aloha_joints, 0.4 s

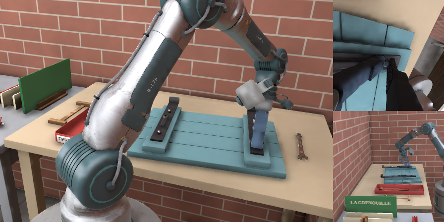R joints 35 31 93 -13 76 -119, 406 -333 57, -39 1 -92, -92 1 39, 11. Torso joints 29. Base. Camera -460 -280 518, 88 23 -41, 27 -96 4
[0.617, 0.541, 1.618, -0.226, 1.321, -2.078, 0.12, 0.029, 0.000, 0.000, 0.000]

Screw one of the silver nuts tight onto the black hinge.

[0.684, 0.584, 1.558, -0.081, 1.396, -1.748, 0.12, 0.029, 0.000, 0.000, 0.000]
